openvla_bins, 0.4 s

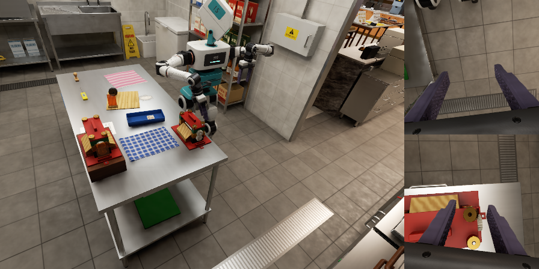R 16 -119 1415, 24 76 61, 35 52 -78, 55. L 319 -417 1724, -10 77 63, 83 -28 48, 80. Base. Camera 1005, 10 -77 -63

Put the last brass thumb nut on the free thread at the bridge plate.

124 130 131 85 37 112 91 128 128 128 128 128 128 160 128 128 128
